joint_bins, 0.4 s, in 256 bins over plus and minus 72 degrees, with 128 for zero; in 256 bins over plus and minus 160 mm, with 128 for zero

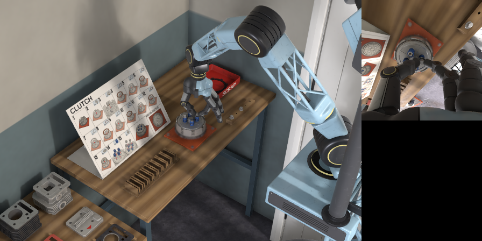R joints -40 33 -49 116 34 47 120, 634 14 113, 0 0 -100, -85 -52 0, 7, tips 0 -16 175, 30 96 176, 0 14 177, -30 95 177. Torso joints 486. Base. Camera -359 1367 1486, 48 -60 -65, -78 -63 1

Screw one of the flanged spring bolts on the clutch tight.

128 127 128 128 127 129 128 15 128 120 130 128 129 128 128 138 133 128 128 128 128 128 128 128
